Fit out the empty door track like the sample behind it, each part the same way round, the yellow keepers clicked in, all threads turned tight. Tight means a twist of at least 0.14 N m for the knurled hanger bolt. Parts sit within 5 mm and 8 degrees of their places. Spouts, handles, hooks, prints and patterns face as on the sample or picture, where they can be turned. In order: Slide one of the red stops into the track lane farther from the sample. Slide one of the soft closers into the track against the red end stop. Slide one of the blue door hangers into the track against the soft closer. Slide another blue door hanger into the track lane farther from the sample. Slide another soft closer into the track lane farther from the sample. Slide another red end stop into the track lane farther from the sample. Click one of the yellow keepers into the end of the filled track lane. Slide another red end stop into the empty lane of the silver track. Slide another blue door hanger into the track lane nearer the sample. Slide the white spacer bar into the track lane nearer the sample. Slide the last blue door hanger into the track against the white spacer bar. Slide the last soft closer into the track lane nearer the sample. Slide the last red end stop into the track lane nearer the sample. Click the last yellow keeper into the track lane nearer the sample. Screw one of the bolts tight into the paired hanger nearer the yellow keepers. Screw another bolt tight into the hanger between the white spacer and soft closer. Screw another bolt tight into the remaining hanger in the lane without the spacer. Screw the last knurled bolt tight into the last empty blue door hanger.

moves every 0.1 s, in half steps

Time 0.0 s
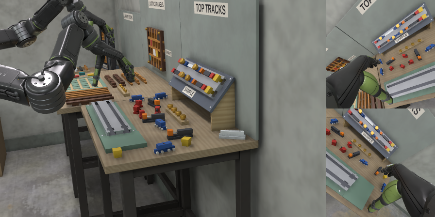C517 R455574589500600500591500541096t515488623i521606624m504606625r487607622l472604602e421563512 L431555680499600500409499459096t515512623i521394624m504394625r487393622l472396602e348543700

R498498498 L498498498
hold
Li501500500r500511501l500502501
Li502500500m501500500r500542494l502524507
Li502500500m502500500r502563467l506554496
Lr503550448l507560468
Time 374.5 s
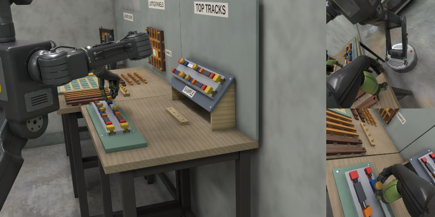C517 R434614694500600499559500581026t514527624i524567625m507569625r490541556l478541551e477552620 L361615725499600499479501598030t515476624i524431625m506430625r490460566l479461560e298561711

R500498498500402500500i500501500l500498505
R500498498500410500500m500501500r500500506e527486455
R500498498500416502500i500501500l500500502
R500496498503426504500r500500504l501500502
R500498498502432502500
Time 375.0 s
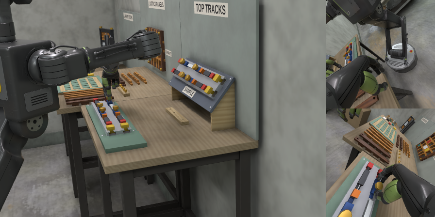C517 R434614694501600499471501596029t515525624i524569625m507569625r490540564l479539556e484551610 L360615725499600499479501598030t515476624i524431625m506430625r490460566l479461560e298560711

R502498500500432500500t500503500i500497500m500495500r500500502l500500503
R502496500500430500500e498550511
R500496498502426502500i500497500m500495500e491572518
R499498496502426502500t500503500i500497500m500497500
R499500496500426500500i500497500
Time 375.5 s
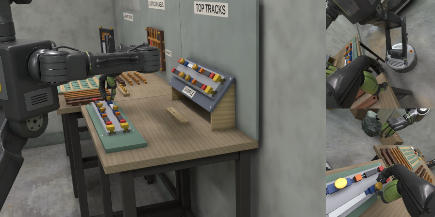C517 R434614694500600500422500562022t515528624i524566625m507564625r490540566l478539559e483563613 L360615725499600499479501598030t515476624i524431625m506430625r490460566l479461560e298560711

R500498498500444500500t500499500i500499500m500499500
R500498498500500500500t501512497i499496499m499493498r500500498l501500499
R501498496502552500500t502525491i498490497m499488495r500500497l501500497e523478468
R503498495502572500500t503532487i498486495m499485493e527454463
R501498496500572500500m499485492r500500497l501500497
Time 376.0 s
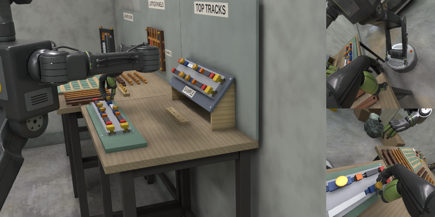C517 R434614694500600500423500564016t515531623i524563625m506562625r490540563l479539557e484560611 L360615725499600499479501598030t515476624i524431625m506430625r490460566l479461560e298560711

R500498498500572500500t504530487i498484494m499483492r500500497
R498498498500570500500t503528489i497485495l500500498
R499498496500570500500t503526490i497486496m500485494r500500497l500500498e500480498
R499498496500572500500t502519494i498491497m500489496l500500498
R499498496500578500500t501513496i499494498m501493497r500501497l500501498
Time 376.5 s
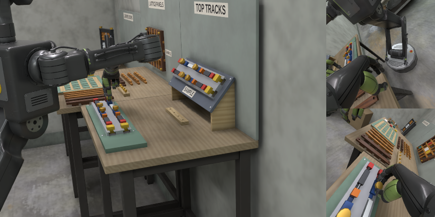C517 R434614694500600500480500598016t515531624i523562625m505562625r491540559l479539554e484552609 L360615725499600499479501598030t515476624i524431625m506430625r490460566l479461560e298561711

R500498498500582500500t501511497i499495498m500494497l500501498
R500498500500590500500t501509498i499497499m500495498r499501498
R500498500500600500500i499496499m500494498r499501498l500501499e458500564
R500498498500608500500t502516495i499493498m500491497
R500500498500610498500t503520493i499491497m500489495r500502499l500501499e433510578
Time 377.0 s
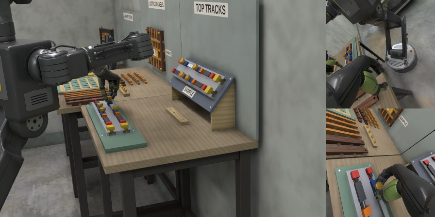C517 R434614695499600500563500578018t515530624i523563625m506562625r490542556l478541551e475553623 L360615725499600499479501598030t515476624i524431625m506430625r490460566l479461560e298560711

R501500496498602498500t501510498i499496499m500495498r500501500
R501498496498590500500t500499500i500501500m500501500r500499501l500499500e438510557
R501498496498546500500t500497500i500503500m500503500l500499501
R499498496500480500500t500496500i500505500m500504500r500499500e507484493
R501498496500430500500t500496500m500504500
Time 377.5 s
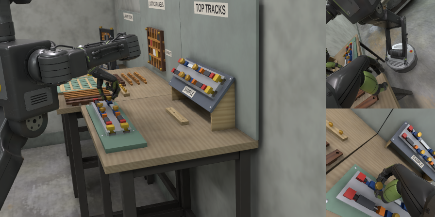C517 R434614695500600500595500532022t514528624i524565625m506564625r490541557l478540551e466553633 L360615725499600499479501598030t515476624i524431625m506430625r490460566l479461560e298560712

R501498496500406500500m500504500r500500502l501500502
R499498496500396500500m500503500r500498503l501498503e560488434
R499498496500392500500i500501500r500499506l501499505
R500498498500396502500t501500500r500500504l500499503
R500498498500406502500r500500502l501499502e536498446
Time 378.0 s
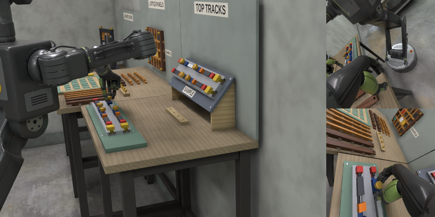C517 R434614694500600499523501597029t514524624i523568625m506569625r490540562l479539556e481551615 L360615725499600499479501598030t515476624i524431625m506430625r490460566l479461560e298561711

R500498498500414502500r500500502l500500502
R502496498502422502500i500501501r500500502
R502498498502430502500r500500502
R502498498500434502500r500500502l501500502
R500496500500432500500
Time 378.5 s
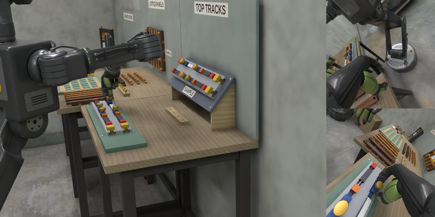C517 R434614694500600499453501588030t515524624i524570626m506569625r490540565l478539559e485553609 L360615725499600499479501598030t515476624i524431625m506430625r490460566l479461560e298561711

R500498500502428500500e492566515
R500498498502426500500t500501501i500496500m500497500e485582523
R501500496500426500500t500504501i500493500m500495500
R499500496500426500500t500505500m500495500
R499496496502446500500t500503499i500498499m500499499
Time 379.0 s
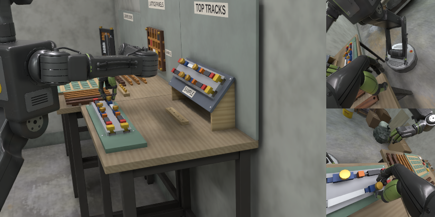C517 R434614694500600500408500538022t515527625i524564626m506565625r490540566l479539560e480567617 L360615725499600499479501598030t515476624i524431625m506430625r490460566l479461560e298561711

R499498496t501512497i499493498m500494498r500500499l500501499
R500498498500496500500t501520494i499490497m500491497r500500497l500500497
Rt502528490i498486495m499487495l501500497
Ri498486495r500500497l501500497
Rt502523492i498488496r500500497l501501497
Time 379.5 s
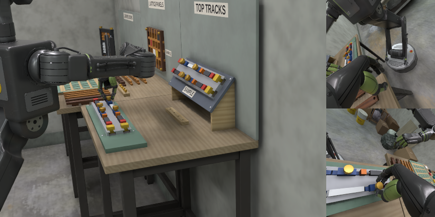C517 R434614694500600500404500528016t515531624i524562625m506563625r490540563l479539557e478568619 L360615725499600499479501598030t515476624i524431625m506430625r490460566l479461560e298561711

R502498498500524500500t502519494i498490497m500491497r500500497
R502498498500554500500t501516495i499492498m500493497r500500497l500500498
R501498496502570500500t501512496i499494498m500495498r500501497l500500498e528476461
R501498496502574500500t500509498i499495499m500496499l500500498
R502498498500576500500t501506499i499497499m500497499r500501498l500501498
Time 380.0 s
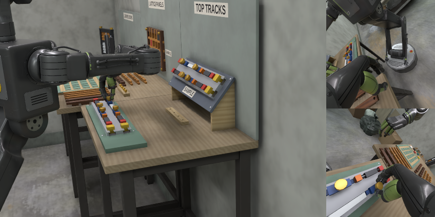C517 R434614694500600500428500569017t515530624i524562625m506563625r491541558l479540553e484563610 L360615725499600499479501598030t515476624i524431625m506430625r490460566l479461560e298560711

R500498498500574500500t501505499r499501499l500501499e508460489
R500500498500572500500t501504499i499497499m500497499r499502500l500501500e502454498
R501500496498570500500t501503499i500498499m500498499r500501501l500500502
R501500496498574500500r500500503
R502498498500584500500t502506499m500497499l500500502
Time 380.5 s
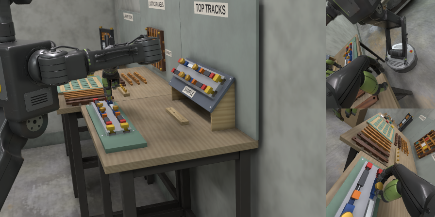C517 R434614694501600499489501599019t514529624i524562625m506564625r490542559l478540553e484554610 L360615725499600499479501598030t515476624i524431625m506430625r490460566l479461560e298561711

R500498500502590500500t502511497i499495499m500495498r500500501
R500498498502598500500t503517495i498492498m500492497r500500499l500500499e461496559
R500498498500606500500t503519494i498491497m500491496r500501497l500501498
R500498500500610500500t503516495i498491497m500491497
R500498498500606500500t502510497i499494498m500494498r500500499e433512572
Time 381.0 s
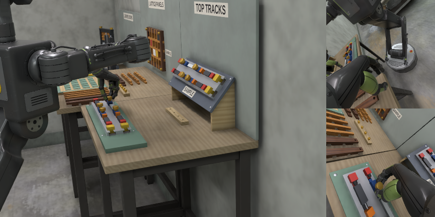C517 R434614694500600500574500567017t515530624i524561625m507563625r490542558l478541552e473556626 L360615725499600499479501598030t515476624i524431625m506430625r490460566l479461560e298561711

R501498496500592500500t500503500i500499500m500499500r500499501l500499501
R501498496500562500500t500499500i500502500m500502500e454488540
R499498496500500500500t500497500i500504500m500504500r500500501
R502498498500442500500t501496500i500505500m500505500r500500501
R503500495500410500500
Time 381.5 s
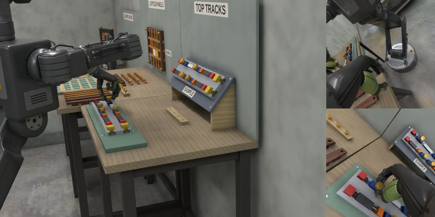C517 R434614695500600500588500547024t515527624i524565625m507567625r490542559l478540553e468553631 L360615725499600499479501598030t515476624i524431625m506430625r490460566l479461560e298560712

R501498496500398500500t500498500i500504500r500500502l501500502
R497498496500392500500r500498503l501499504
R498496498500392502500r500498503l501499504
R500496498500402502500r500499503l501499503e541498439
R500498498500410502500l500500502
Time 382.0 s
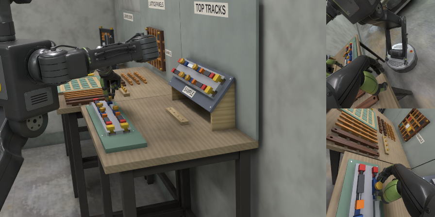C517 R434614694501600499511501599029t515525624i524569625m507569625r490540563l479539558e482553613 L360615725499600499479501598030t515476624i524431625m506430625r490460566l479461560e298560711

R500498498500418502500r500500502l500500502
R502496500502426502500r500500502
R502496500502430502500t500501500m500499500
R502496498502430502500t500505500i500496500m500495500
R500496498502428500500e494558511
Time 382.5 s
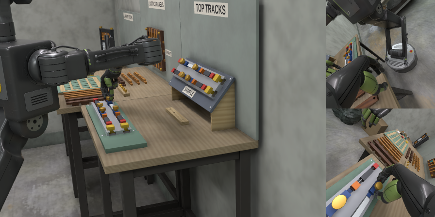C517 R434614694500600500443500582027t515526624i524568625m507568625r490540565l479539560e485556609 L360615725499600499479501598030t515476624i524431625m506430625r490460566l479461560e298560711

R498498498500426500500t500504500i500496500m500495500
R499500496500426500500t500504499i499499500m500498499
R499498496500426500500t501516495i499493498m499493497r500501498l500500498
R499498496500464500500t503527489i498488496m499487494r500500497l501500497
R500498498502524500500t502528489i498486495m499487494r500500497
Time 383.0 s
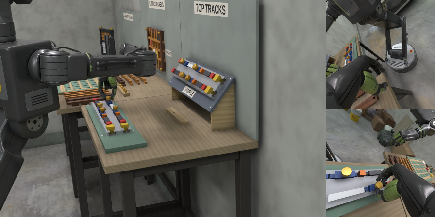C517 R434614694500600499407500537017t516532624i524564625m506563624r490540564l479539558e480566617 L360615725499600499479501598030t515476624i524431625m506430625r490460566l479461560e298560711

R499498496502562500500t503530487i498485495m500486494r500500497l501501497e525474466
R501498496500572500500t503530487r500500497
R501498496500574500500t504529487r500500497l500500498
R500498498502572500500t503526489i498487496m499487495r500500497l500500498
R500498498502570500500t503523491i498490496m499489495l500500498e501452496
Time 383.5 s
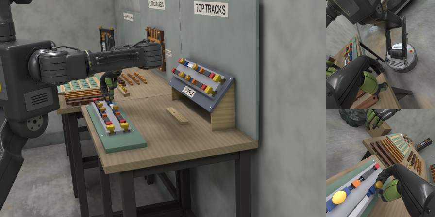C517 R434614694501600500448500585016t515532624i524564625m507563625r490540559l479540554e485558609 L360615725499600499479501598030t515476624i524431625m506430625r490460566l479461560e298560711

R497498496500568500500t502519493i498492497m499491496r500501498l500501498
R497498496498570500500t502514495i498494498m499493497l500501498
R500498498500578500500r499501499e484490527
R502498500500584500500t502517494i498492498m499492497r499501499l500501499
R500498498500592500500t503522492i498489497m500489496
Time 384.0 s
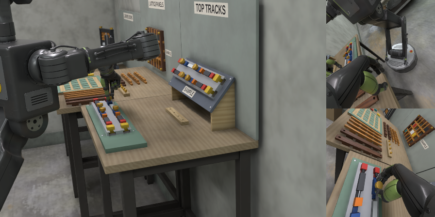C517 R434614694501600500508500600017t515532623i524564625m506563625r490541557l478541552e482552614 L360615725499600499479501598030t515476624i524431625m506430625r490460566l479461560e298560711

R500498498500602500500t504529488i498485495m500486494r500501499e450500569
R500498498500608500500r500502499
R502498498500610500500t503526490i498487496m499487495r500501499e431508576
R502498498500600500500t501511497i499495499m499494498
R499498496498582498500t500499500i500501500m500501500r500499501
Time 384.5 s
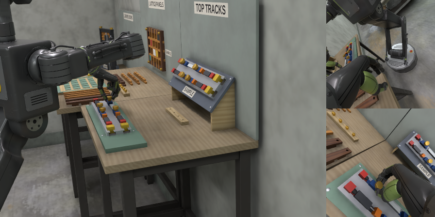C517 R434614695500600501590500543017t514532624i523564625m506563625r490543556l478542551e467553631 L360615725499600499479501598030t515476624i524431625m506430625r490460566l479461560e298560711

R499498496498526498500t500497500i500503500m501503500
R501498496498462500500t500497500i500504500m500504500
R503498495500422502500m500503500e548482456
R501498496500402500500i500501500
R499498496500392500500i500499500
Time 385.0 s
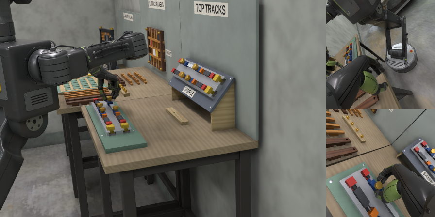C517 R434614694500600500570500571025t514528624i524568625m506567625r490542557l478542551e473552625 L361615725499600499479501598030t515476624i524431625m506430625r490460566l479461560e298560712

R499498496500392500500t501498500i499500500m500501500r500499502l500499501e554496431
R499498496500400502500t501497500i500501500l500500503
R500498498500408502500m500501500r500499506l500499504e529488453
R500498498500416502500m500501500
R500496498500424502500i500501500r500500503l501497504
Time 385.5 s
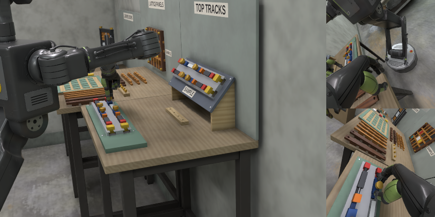C517 R434614694501600499486501599029t515525624i524568625m506569625r490540562l478541555e484550611 L360615725499600499479501598030t515476624i524431625m506430625r490460566l479461560e298560711

R502498498500430502500r500500502l501498503
R502498500502432502500t500503500i500496500m500496500r500500503l501499503
R502496500502430500500i500496500
R500498498500428500500i500496500m500496500e493560517 Le502500500
R497498496500426502500t500503500i500497500m500497500e484574525
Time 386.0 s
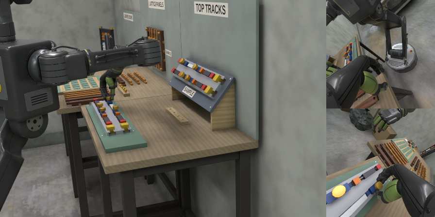C517 R434614695500600500428501570023t515528624i524565625m506565625r490540566l479539559e484559611 L360615725499600499479501598030t515476624i524431625m506430625r490460566l479461560e298560711

R499500496500426502500
R502498498502436500500t500498500i500501500m501500500
R500498498502488500500t501510498i499495499m500495498r500500499l500501499
R499498496502544498500t502524492i498489496m499489495r500500497l500500498
R501496496500568498500t503532486i498484494m499484492l501500497e525454466
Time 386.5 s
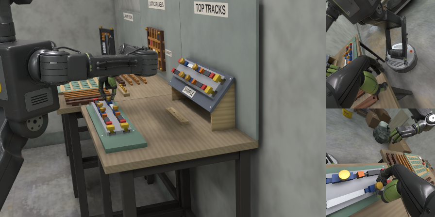C517 R434614695500600500414500550018t515530624i523563625m506563625r490540565l479539558e482565614 L360615725499600499479501598030t515476624i524431625m506430625r490460566l479461560e298560711

R501496496500570500500t503527489i498487495m499486494r500500497l501500497e518418475 Le505498503
R502498498502570500500t503521493i499489497m500488496r500500497e507410483
R500498498500568500500t502520493r500500497l500500498
R499498496500566500500t502519494i499490497m500489496r500500497l500500498e496462499
R499498496500564500500t502515496i498493498m499492497l500501498
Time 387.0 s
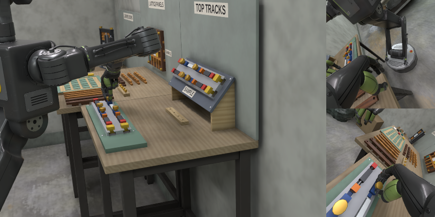C517 R434615694501600500462501592017t515531624i524562625m507563625r490540560l479539554e484547610 L360615725499600499479501598030t515476624i524431625m506430625r490460566l479461560e298560711

R501498496500568502500t502512496i498495498m499493497r500501497l500501498
R500498498500576502500t502510497i499496499m500494498l500501498
R500498500500582500500t502506498i500497499m500496498
R500498500500590500500t502509498i499495499m500494498r499501499l500501499
R500498498500602500500t502515496i499493498m499492497
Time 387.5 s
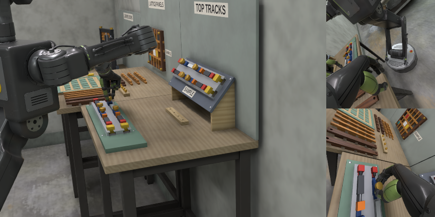C517 R434615694500600500533500594018t515529624i524562625m506563625r490541557l479541552e479546617 L360615725499600499479501598030t515476624i524431625m506430625r490460566l479461560e298560712

R500498498500608500500t502520494i498491497m499490496r500501499e439504575
R500498498500608500500t502520493r500502499l500501500
R500498498500598498500t502518494m500491496
R502498498498584498500i499492497e442514552
R501498496498552500500t502516495
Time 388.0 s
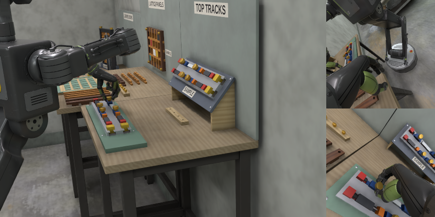C517 R434615695500600500596500529017t515530624i523562625m506562625r490543556l478542551e463549634 L360615725499600499479501598030t515476624i524431625m506430625r490460566l479461560e298560712

R499498496500520500500t502515496i499493498m500492497
Rt502514496i499494498m500493497
hold
Rt502514496
R500498498500498500500t502511497i499495499m500494498
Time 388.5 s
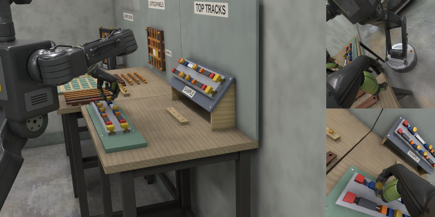C517 R434615694500600500598500520017t515530624i524562625m506562625r490543556l478542551e461549636 L360615725499600499479501598030t515476624i524431625m506430625r490460566l479461560e298560712

R500498498500478500500t501505499i500498499m500498499
R500498498500450502500t500499500i500501500m500501500
R499498496500430502500t499497500i500503500m500503500
R499498496500416500500t499495500i500504500m500505500e549482452
R499498496500410500500
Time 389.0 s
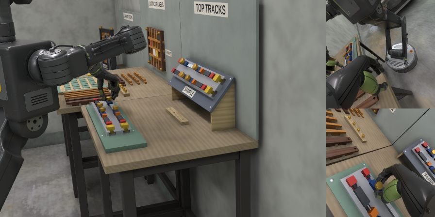C517 R434615694500600499576500565024t515527624i524565625m506566625r490543556l478542551e470547628 L360615725499600499479501598030t515476624i524431625m506430625r490460566l479461560e298560712

R499498496502410500500t500498500i500502500m500503500r500499501l500500501
R499498496502408502500i500502500r500498503l501498503e547498440
R499500496500410502500t500504500i500498500m500497500r500497510l501497508
R500498498500416502500t500505500i500496500m500495500
R502498498500424500500t500505500e516490471
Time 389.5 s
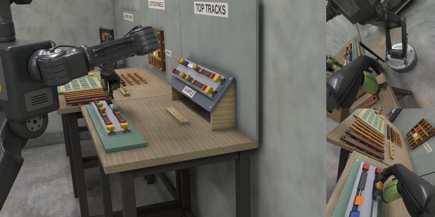C517 R433615694500600499494501600022t515529624i524565625m506565625r490540565l479539559e482546613 L360615725499600499479501598030t515476624i524431625m506430625r490460566l479461560e298560711

R501498496500430500500t500501500i499501500m500500499
R500498498500436502500t501509497i499497499m500496498r500500499l500500499
R502498498502450502500t502522492i498490497m500490496r500500497l500500497
R502498498502492500500t503531487i498485495m499485494l501500497e498496502
R500498498500536500500t501525490i498488496m499487495r500500497e493480507
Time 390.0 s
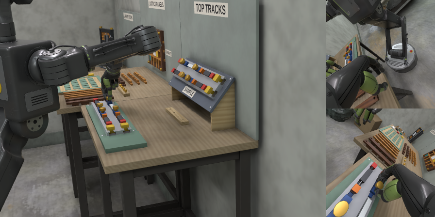C517 R434615694500600500462500593016t516533623i523563625m506564625r490540563l479539557e483546610 L361615725499600499479501598030t515476624i524431625m506430625r490460566l479461560e298560711

R497498496500560500500t501520493i499490497m500489496r500500497l501501498e494500511
R498498498500570500500l501501498
R500498500500566500500t502523491i499488496m500487495r500500497l500500498
R502498500500562500500t503527489i498487496m499485494l500500498
R502498498500566498500t503530487i497486495m499483493r500501497l500500498
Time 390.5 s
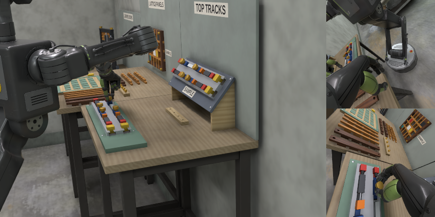C517 R434615694500600500523500597016t516532623i524563625m506564625r490540559l479540553e481546615 L360615725499600499479501598030t515476624i524431625m506430625r490460566l479461560e298560711

R502498498500574498500m499484493l500501498e467496546
R502498498500578500500t503527488i498487495m499485493r500501498
R503498495500578500500t502524490i499489496m500487494r500501498l500501499
R503498495500578498500t502521492i499490497m500488495l500501499e452504552
R503498495500580498500t502520493i499491497m500489495r499501499
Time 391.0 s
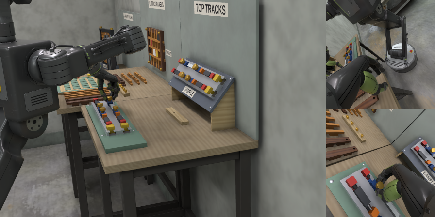C517 R434615694500600500582500557016t513532623i524562624m506565625r490541556l478541551e470547628 L360615725499600499479501598030t515476624i524431625m506430625r490460566l479461560e298560712

R503498493500574500500t504524491i498490497m499486494r499502499e450502544
R503498493500566500500t507527489i498488496m499484493
R503498491500542498500t508530487i497487495m499482492
Rt510530487
hold
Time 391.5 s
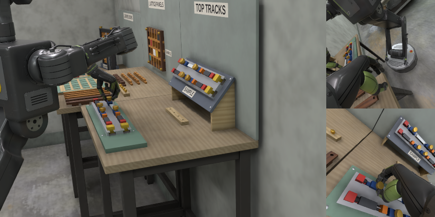C517 R434615694500600500598500521015t511533623i524561624m505565625r490543556l478542551e461548635 L360615725499600499479501598030t515476624i524431625m506430625r490460566l479461560e298560712

Rt511530487
Rt509525491i497490497m500486494
R505498493498498500500t503510497i499496499m500495498
R505498493498490500500t499499500i500501500m500501500
R503498495500470500500t499497500i500502500m500504500e514488488
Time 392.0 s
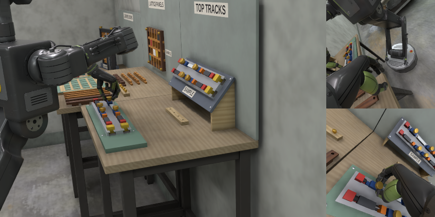C517 R434615694500600500596500527019t512530624i525563625m505565625r490543556l478542551e462548635 L360615725499600499479501598030t515476624i524431625m506430625r490460566l479461560e298560711

R502498498500448500500t499496499i500504499m500506500
R500498498500426502500m500504500
R500500498500408502500t504504501i499497501m501496500r500497510l501497509e552488447
R500498498500400500500t504502501i499499501m501496500
R498496498500400500500t503502501i499497501m501496500
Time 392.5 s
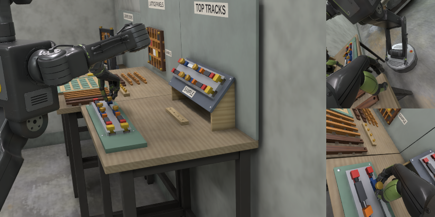C517 R434615694501600499549500587021t514529624i524564625m506565625r490540565l479538559e474544623 L360615725499600499479501598030t515476624i524431625m506430625r490460566l479461560e298560712

R498496498500410502500t501497500i499500500m500496500e540500447
R498498498502426502500t500504499i499498499m500498499
R500496498502474502500t502518494i499492497m499493497r500500498l500501498
R500498498502528500500t503531488i498486495m499489494r500500497l501500497
R500498498500558500500l501500497e473498537
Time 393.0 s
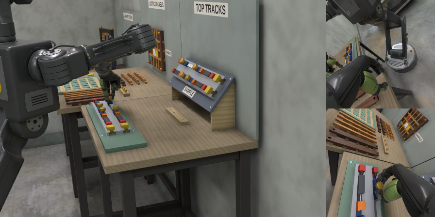C517 R434615694500600500528500596016t514532623i524562625m506564625r490540563l479539558e479545616 L360615725499600499479501598030t515476624i524431625m506430625r490460566l479461560e298560711

R502496498500572500500t503523492i498489497m500489496r500500497l501501497
R504496497500578500500m500488495r500500497l501501497
R505498495500580500500t509526490i498489496m500485494e454500552
R505498495500580500500t512529488i498488495m499483492r500501497l500500498
R505498493500578498500t515530487i497488495m499482492l500500498
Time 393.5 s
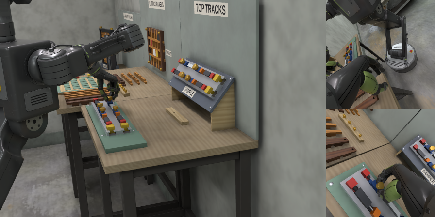C517 R433615695499600500584500553014t506533622i524559624m507565625r490541559l479540554e469545629 L360615725499600499479501598030t515476624i524431625m506430625r490460566l479461560e298560711

R505496491500570498500r500501497l500500498
R506496489498558498500t518530487m498481491l500501498
R504498489498536500500
R504498489498516500500t520529487r500501499l500501499
Rt521530487l500501499
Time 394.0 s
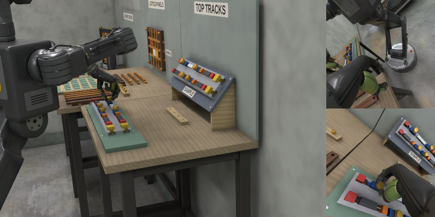C517 R433615695500600500598500522012t505535622i524559624m504565625r490542557l478541551e462548635 L360615725499600499479501598030t515476624i524431625m506430625r490460566l479461560e298560712

hold
Rt517525490i497490496m501486494r500501499
R503498493500498500500t505510497i498493498m501497499r500501500
R502498498500492500500t495500499i500496499m500506502r500499500l500499500
R500498500500476500500t495498499i500498499m499508502e507488493
